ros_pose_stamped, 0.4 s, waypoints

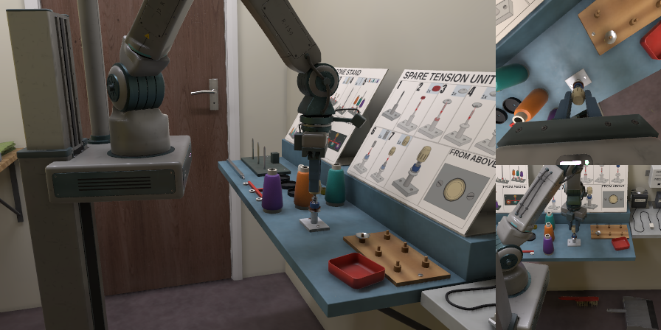R 462 -182 98, 0 0 -100, -31 -95 0, 25. Base. Camera 255 -1034 365, 7 97 -25, 100 -7 -1
pose: {position: {x: 0.4616, y: -0.1818, z: 0.0982}, orientation: {x: 0.987, y: -0.159, z: -0.001, w: 0.001}}
gripper: {position: 0.0247}
base: {forward: 0.0000, left: 0.0000, turn_left: 0.000}

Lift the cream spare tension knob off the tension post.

pose: {position: {x: 0.4678, y: -0.1955, z: 0.1207}, orientation: {x: 0.956, y: -0.292, z: 0.000, w: -0.003}}
gripper: {position: 0.0002}
base: {forward: 0.0001, left: 0.0000, turn_left: 0.001}
